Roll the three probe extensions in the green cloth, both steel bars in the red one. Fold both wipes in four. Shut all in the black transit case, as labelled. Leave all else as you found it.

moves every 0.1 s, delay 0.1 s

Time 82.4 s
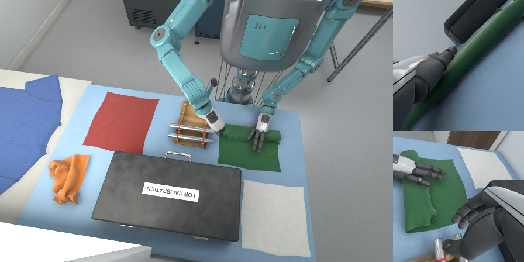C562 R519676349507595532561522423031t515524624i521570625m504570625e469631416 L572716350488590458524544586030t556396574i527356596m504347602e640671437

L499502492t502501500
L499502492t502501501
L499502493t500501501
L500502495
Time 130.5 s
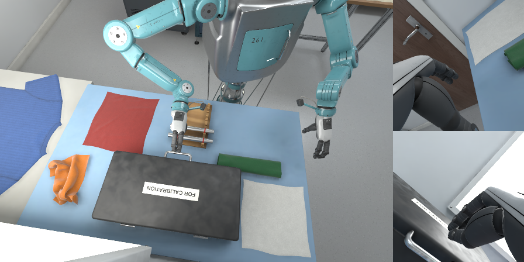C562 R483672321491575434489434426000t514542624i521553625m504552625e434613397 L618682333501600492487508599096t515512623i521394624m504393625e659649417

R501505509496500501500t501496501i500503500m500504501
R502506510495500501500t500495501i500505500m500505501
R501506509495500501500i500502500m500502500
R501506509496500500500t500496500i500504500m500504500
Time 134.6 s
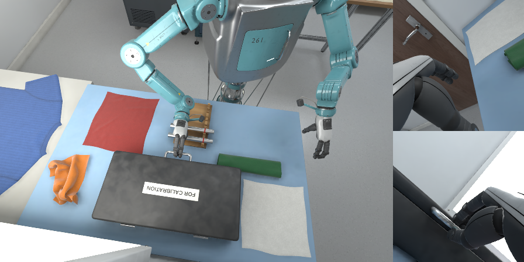C562 R483686321488558419492418443000t516543623i522554624m505554624e441633401 L618682332502600492487508599096t515512623i521394624m504393625e659649417

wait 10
R500496502
R500495502
R501494502
R501492502
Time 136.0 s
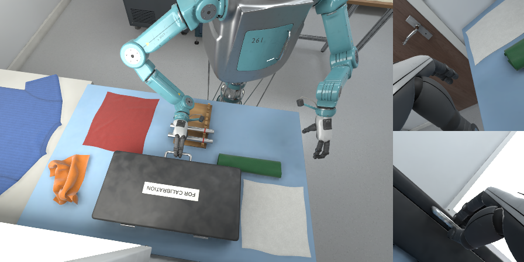C562 R483686321488558419492419443000t516542623i522554624m505553625e441633401 L618682332501600492487508599096t515512623i521394624m504393625e659649417

R500491501
R500490501
R501491502
R501492502
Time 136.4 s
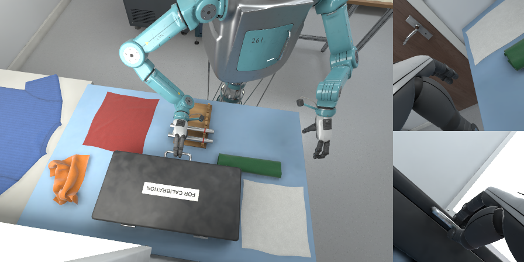C562 R483684321488558419492419443000t516542623i522554624m505553625e441632401 L618682332502600492487508599096t515512623i521394624m504393625e659649417

R501492502
R501492502
hold
hold
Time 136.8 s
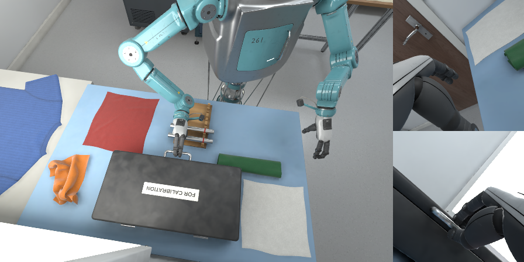C562 R483683321488558420492419442000t516542623i522554624m505553625e440631401 L618682332502600492487508599096t515512623i521394624m504393625e659649417

hold
Rt504528486
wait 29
Rt505528486m500491495
hold
hold
hold
hold
hold
hold
hold
hold
hold
hold
hold
hold
hold
hold
hold
hold
hold
hold
hold
hold
hold
hold
hold
Rm499490494
hold
hold
Rm501492495
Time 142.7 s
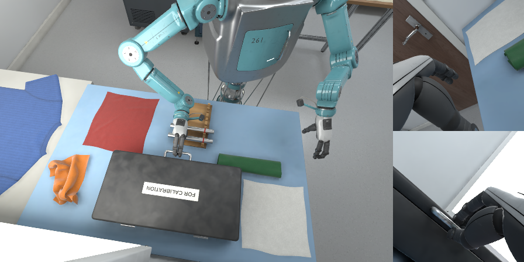C562 R483683321488558420492419442000t516542623i522554624m504553625e440631401 L618682332502600492487508599096t515512623i521394624m504393625e659649417

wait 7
R501496502
R501498502
R501502501
R501505501
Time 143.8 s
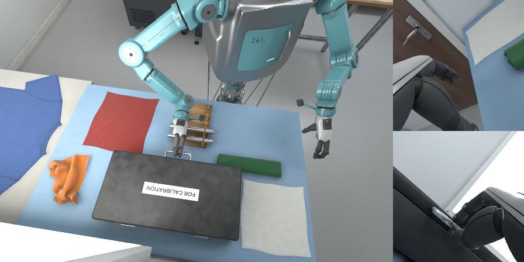C562 R483685321488558419492419442000t516542623i522553624m504553624e441632401 L618682333502600492487508599096t515512623i521394624m504393625e659649417

R501504500
R500502500
R500500500
hold
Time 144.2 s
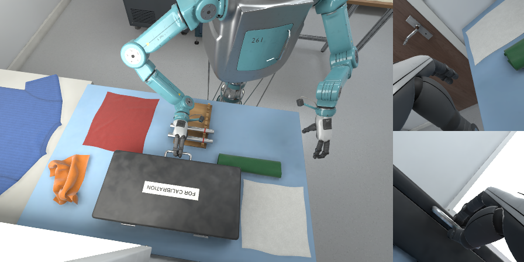C562 R483687321488557419492418443000t516543623i521552624m504551623e442634402 L618682333501600492487508599096t515512623i521394624m504393625e659649417

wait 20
Rt503526487i498482491m500495498
hold
hold
hold
hold
hold
hold
hold
hold
R502499500 B500499499
R505499499 B499497498
R508498499500499500500 B498495498
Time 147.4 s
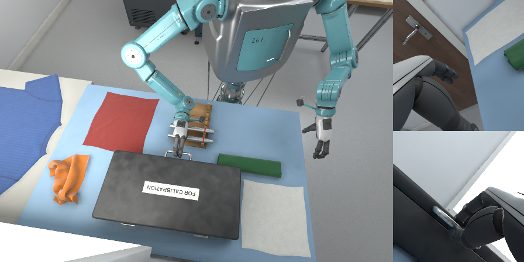C562 R483687321488557419491418443000t515543623i521552624m504551623e441634402 L617682332501600492487508599096t515512623i521394624m504393625e659649417

R511498498 B497493497
R514499497500499500500 B497492496
R516499497500499500500 B497490495
R518498497500498500500 B496489494
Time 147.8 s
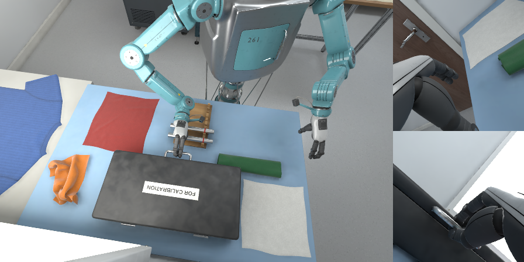C562 R483687321488557419491418443000t515543623i521552624m504551623e439638403 L612682332501600492488508599096t515512623i521394624m504393625e654649416

R520498496t504527486i499481490m501496498 B495488493
R522498496500498500500e509510494 B495487493
R523499496e510510493 B495486493
R523498496500498500500 B495485492
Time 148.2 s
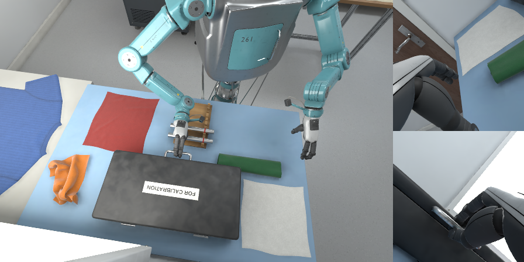C562 R483687321488557419492418443000t515544623i520551624m504551623e436642404 L603682331501600492490508599096t515512623i521394624m504393625e647649415

R524498496500498500500 B495485492
R523499496500498500500 B495486493
R522498496 B495487493
R521498496500498500500 B495487493
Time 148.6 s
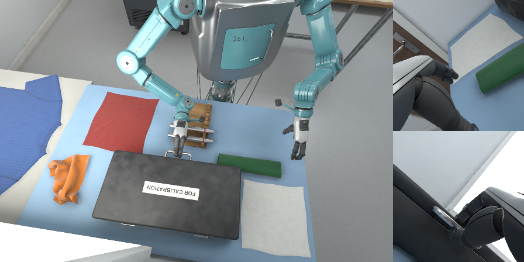C562 R483687321488557419491418443000t515544623i520551624m505550623e434647406 L593682331501600492493508599096t515512623i521394624m504393625e640649413

R520498497 B496488493
R517498497 B496489494
R515498497500499500500 B497491495
R512498498 B497492496
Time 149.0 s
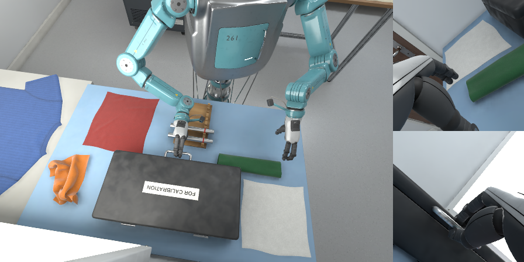C562 R483687321488557419491418443000t515544623i520551624m505550623e432651407 L586682331501600492494508599096t515512623i521394624m504393625e634649412

R510498499500499500500 B498494497
R506498499 B499496498
R503498500
hold
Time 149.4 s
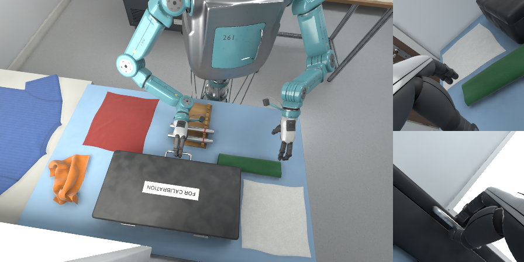C562 R483687321488557419491418443000t515544623i520551624m505550623e432652407 L583682330501600492495508600096t515512623i521394624m504393625e632649411

hold
R500500500
hold
Rm500494497
hold
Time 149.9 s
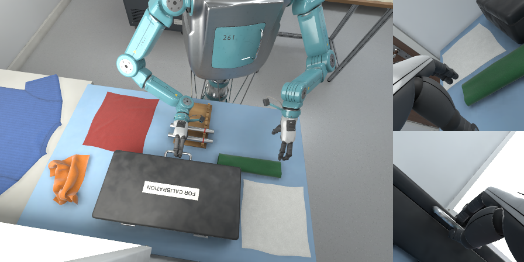C562 R483687321488557419491418443000t515544623i521551624m505549623e432652407 L583682330501600492495508600096t515512623i521394624m504393625e632649411

hold
hold
hold
hold
hold
hold
hold
hold
Rt505526487i499482491m501494496
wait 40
L497499500499501500500t500498501i500502501m500503500
L494499500499502500500t500496501i500504501m500505500
Rt506526487m500495497 L490499500498504500500
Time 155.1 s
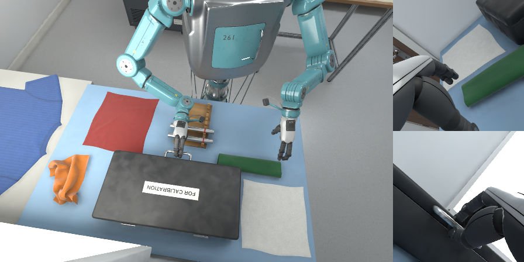C562 R483687321488557419491418443000t515544623i522551624m505549623e432652407 L582682330501600491497509600096t515511623i521396625m504396625e631649411

L487498500497505501500i500505501
L483497500496505501500t500495501
L481497499495506501500t500492502i500505501m500503500
L481497499495507501500t500499501i500502500
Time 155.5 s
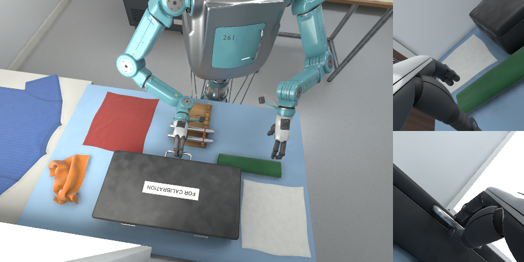C562 R483687321488557419491418443000t515544623i522551624m505550623e432652407 L575681330499599485504515599090t515505625i521402626m504399625e629650411

L481497499496507501500t500496500i500506500m500508501
L481497499496507501500t500493499i500503499m500506500
L481497499495507501500i500505500m500507500
L481497500495507501500t500493499i500504500m500505500
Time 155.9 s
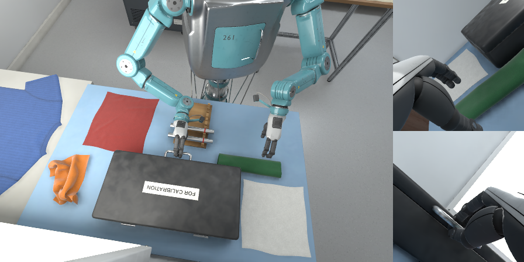C562 R483687321488557419491418443000t515544623i522551624m505550623e432652407 L566679329496598479514522597075t515497625i521407625m504407625e627651410

L480497500496507501500t500497500i500507500m500507500
Rm500494496 L480497499496506500500t500496500i500510500m500510500
L481497499495506501500t500493500i500510500m500507500
L481497499495507501500t500490500i500504500m500505500e496499497
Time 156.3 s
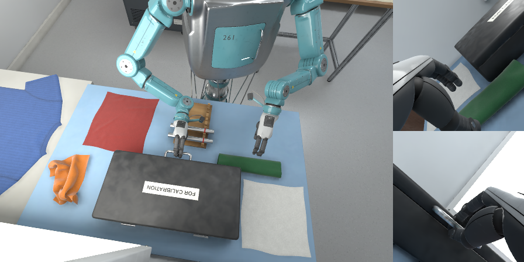C562 R483687321488558419491418443000t515544623i522551624m504549622e432652407 L558678329492596473523528593059t515492625i521418626m504417625e624652409

L481498499495507501500t500489500i500505500m500505500e496499496
L481499499495507501500t500491500i500505500m500505500
L481501499495507502500t500497500i500505500m500507500
L481502499494507503500t500497500i500506500
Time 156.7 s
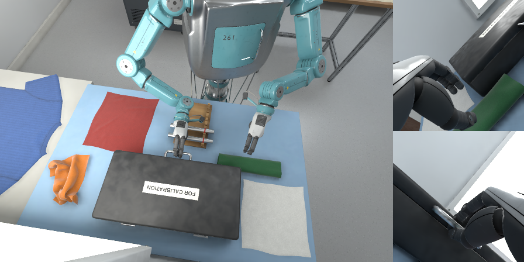C562 R483687321488558419491418443000t515544623i522551624m504549622e432652407 L549678328488594467532535588043t515481625i521424626m504423625e622652408

L482504499494507504500t500497500i500506500m500505500
Rt506525487m501493496 L482506498494507504500t500496500i500506500m500505500
L482506497493507504500t500496500i500506500m500505500
L482506497493507504500t500495500i500505500m500505500
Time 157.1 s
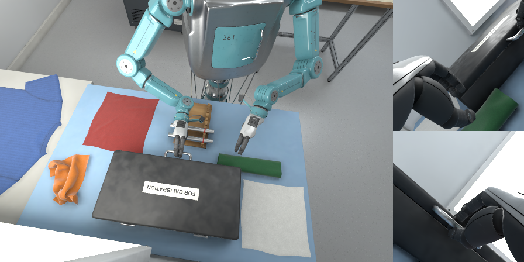C562 R483687321488557419491418443000t516544623i522551624m506549622e432652407 L540680327479589460539545580032t515477625i521431626m505429625e619654409

Rt505526487i498483492m499495498 L483506498494506504500t500495500i500505500m500505500
L483506498494506504500t500495500m500505500
L482506498493507504500t500495500i500505500m500505500
Ri500482491 L482507497493507504500t500495500m500505500
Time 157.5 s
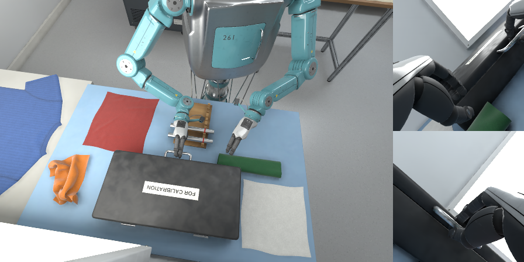C562 R483687321488557419491418443000t515544623i519552624m505549623e432652407 L532682325470584455544555572020t515472625i521437626m505436625e615656410

L482507497494507504500t500495500i500505500m500505500
L482506497494507504500t500495500m500505500
L483506497493507504500t500493498i500506498m500502499
L483507497493507504500t500498500i500503500m500502500
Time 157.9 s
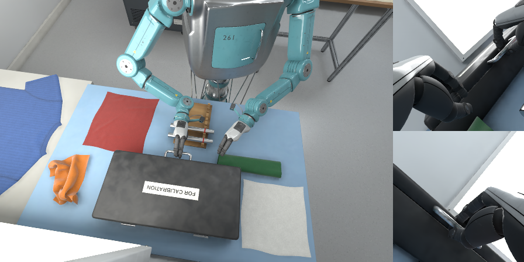C562 R483687321488557419491418443000t515544623i520551624m504549623e432652407 L524685324460577450547564561008t515465624i521442625m505441625e609658410

L483508496494506504500t500496500i500505500m500505500
L485509495495505503500m500504500
L485509494496504503500t500496500i500505500m500505500
L486510493t500495500m500505500
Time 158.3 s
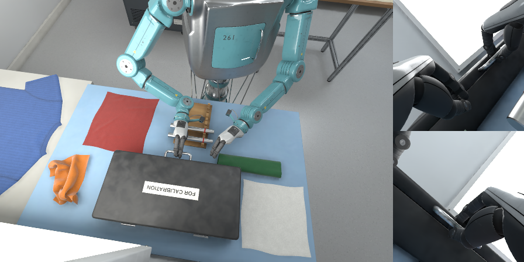C562 R483687321488557419491418443000t515544623i520551624m504549623e432652407 L517688322452571448548571552000t516461624i521447626m505446625e601659409

L487512492
L489511492t500491497i500508497m500503498
L491509492t502480492i499515494m500506497
L494507494t501486495i499510496m500503498
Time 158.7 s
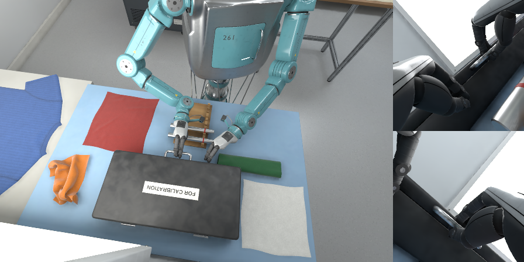C562 R483687321488557419491418443000t515544623i520551624m504549623e432652407 L512693318451570448548571552000t515457624i522450626m505450624e592657407

L496505496t501496498i499504498m499500500
L498503499t500499499i499502499
hold
Lm501500500
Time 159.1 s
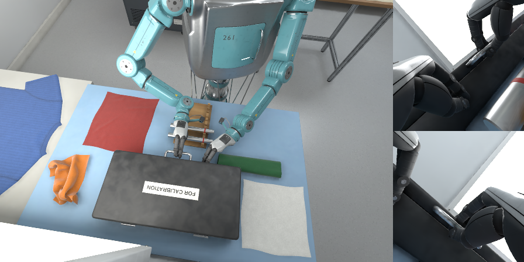C562 R483687321488557419491418443000t515544623i520551624m504549623e432652407 L511694317452570448548571552000t514458624i522449626m504450624e589657407

hold
L500500500
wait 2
L501498501t500499499i500501499m500499500
L502496502t500502500i500497500m499496501
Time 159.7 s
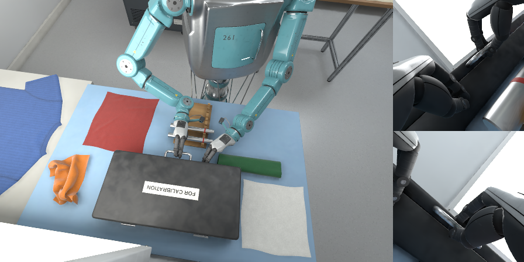C562 R483687321488557419491418443000t515544623i520551624m504549623e432652407 L511694317452570448548571552000t514459624i522449625m505450624e590657407

L503494503t500507500i501490501m499492501
L504493504t500504501i500495501m500495501
L504491505t500508501i499492500m500492500
L505490505t501503501i499499499m500497500
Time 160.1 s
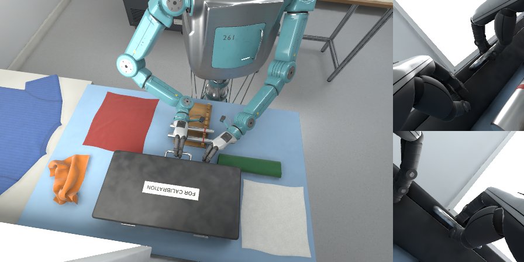C562 R483687321488557419491418443000t515544623i520551624m504549623e432652407 L512691319452571448548571552008t514464624i522441626m504442625e594658408

L504490505t501507500i499494499m500493500
L504491504t501501500i500499500m500498500
L503493503t500506500i500494500m500494500
L503494503t500502500i500498500m500498500
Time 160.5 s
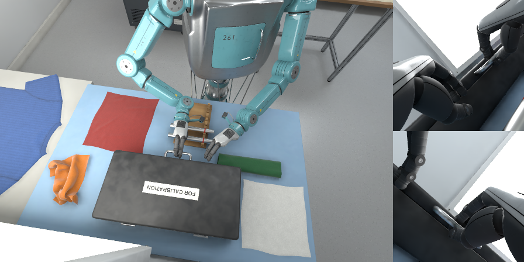C562 R483687321488557419491418443000t515544623i520551624m504549623e432652407 L514687321452571448548571552018t515469625i521437625m504437625e598658408

L504489504t500507500i500493500m500494500
L507485505t500502500i500498500m500499500
L505488503t500506500i500494500m500494500
L501494500t500502500i500499500m500498500
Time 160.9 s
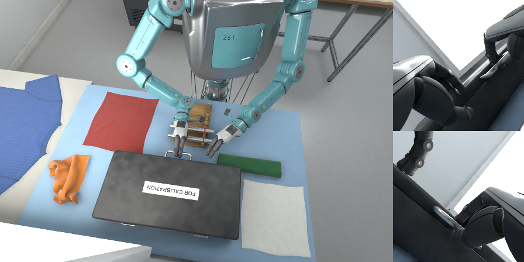C562 R483687321488557419491418443000t515544623i520551624m504549623e432652407 L516683322452571448548571552028t515475625i521432625m504432625e603658408

L498496498t500507500i500494500m500493500
L498497498t500502500i500498500m500499500
L498498499t500506500i500494500m500494500
L498498499t500501500i500498500m500499500
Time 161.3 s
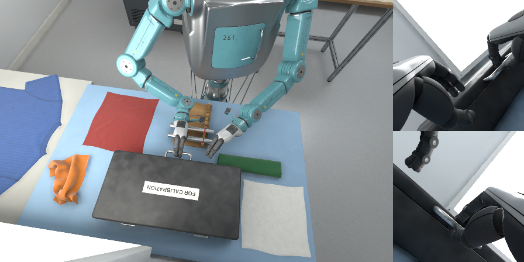C562 R483687321488557419491418443000t515544623i520551624m504549623e432652407 L515681321452571448548571552038t515479625i521427625m504427625e603657407

L499497499t500506500i500494500m500494500
L499497499t500502500i500499500m500499500
L499498498t500507500i500494500m500494500
L498498498t500502500i500499500m500499500
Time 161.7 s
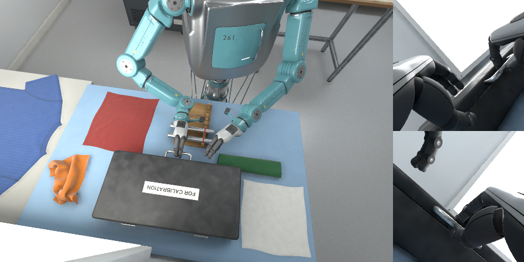C562 R483687321488557419491418443000t515544623i520551624m504549623e432652407 L515680321452571448548571552047t515484625i521422625m504422626e602656406

L498497499t500506500i500494500m500494500
L499497499t501501500i500498500m500498500
L499497498t501506500i500493500m500493500
L499498498t500502500i500498500m500498500
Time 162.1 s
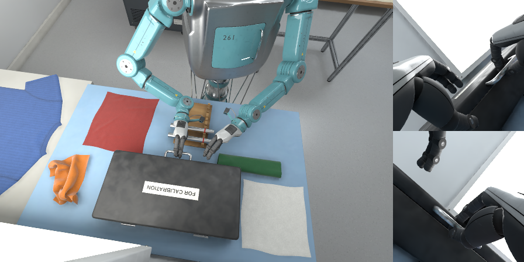C562 R483687321488557419491418443000t515544623i520551624m504549623e432652407 L514679320452570448548571552056t515488625i521417626m504417626e602656405

L499498499t500507500i500494500m500494500
L499498499t500503500i500498500m500498500
L498497498t500507500i500493500m500493500
Lt500503500i500497500m500497500
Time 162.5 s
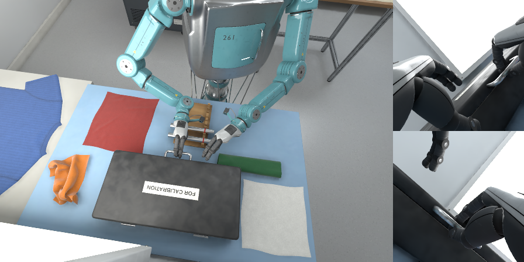C562 R483687321488557419491418443000t515544623i520551624m504549623e432652407 L513678319452571448548571552068t515494625i521412626m504412626e601655405

L499498499t500508500i500493500m500493500
L499497498t500504500i500497500m500497500
L498497498t500508500i500492500m500492500
L498497499t500504500i500496500m500496500
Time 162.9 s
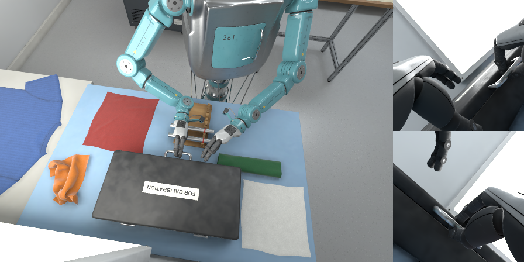C562 R483687321488557419491418443000t515544623i520551624m504549623e432652407 L513677318452571448548571552082t515502625i521404626m504405626e601654404

L498497499t500507499i500494500m500492500
L499497499t500504500m500496500
L499498498t500507498i500494498m500492499
L499498498
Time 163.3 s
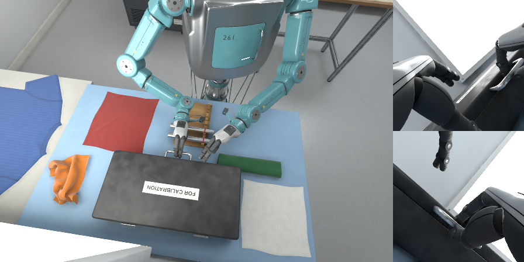C562 R483687321488557419491418443000t515544623i520551624m504549623e432652407 L512676318452571448548571552096t515510624i521398625m504397626e600654403

L498499498
L498502498
L497504496
L496505495
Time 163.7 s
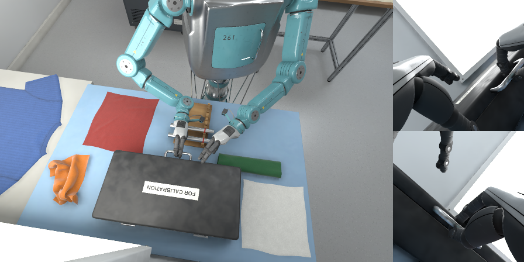C562 R483687321488557419491418443000t515544623i520551624m504549623e432652407 L511677316452571448548571552096t515512623i521399626m504394625e599653402

L494505493
L494507492
L494507492
L494507492
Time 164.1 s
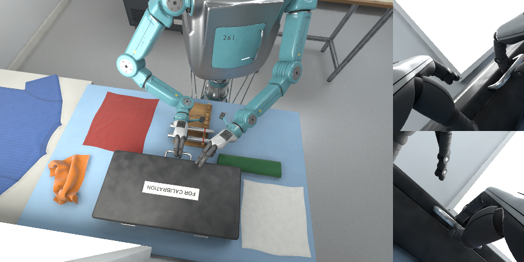C562 R483687321488557419491418443000t515544623i520551624m504549623e432652407 L509680313452571448548571552096t515512623i521399626m504394625e593652401

L494507492
L494507492
L495505492
L495503492
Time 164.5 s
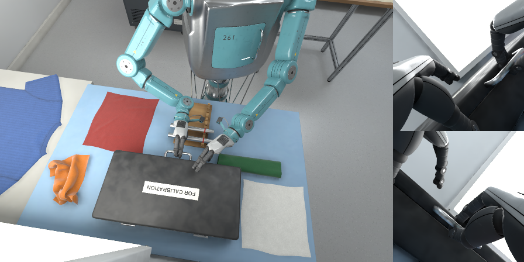C562 R483687321488557419491418443000t515544623i520551624m504549623e432652407 L506683310452571448548571552096t515512623i521399626m504394625e587650399

L496501494
L497501497
L499501499
hold
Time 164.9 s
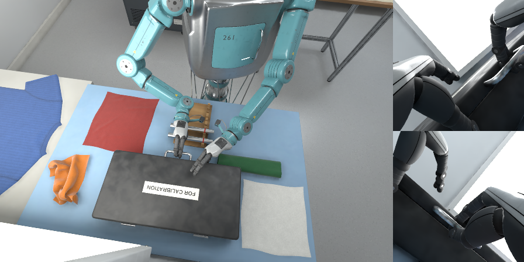C562 R483687321488557419491418443000t515544623i520551624m504549623e432652407 L505683308452570448548571552096t515512623i521399626m504394625e584648398

hold
L500499500
L500500499
L500500498
hold
L499499498
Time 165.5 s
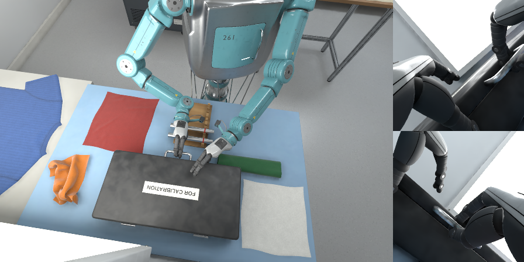C562 R483687321488557419491418443000t515544623i520551624m504549623e432652407 L505683307452571448548571552096t515512623i521399626m504394625e583647397

L499499497
L500500497
L501501498
L500501498
